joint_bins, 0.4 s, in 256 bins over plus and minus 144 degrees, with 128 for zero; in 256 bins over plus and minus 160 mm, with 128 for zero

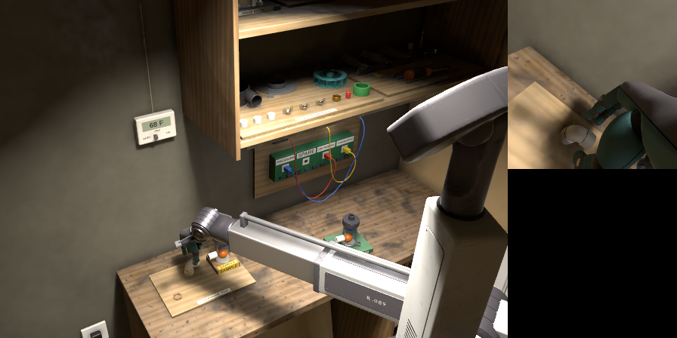R joints -50 87 237 -19 -55 33, 599 612 94, -1 -1 -100, 91 41 -1, 46, tips 15 17 122, 23 78 123, 6 78 123, -9 31 79, -18 33 70. Torso joints 696. Base. Camera -612 549 1160, 84 -10 -53, -11 -99 0

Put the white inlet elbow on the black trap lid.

128 127 138 128 129 128 126 128 128 128 128 128 128 128 128 128 128 128 128 128 128 128 128 128 128 128
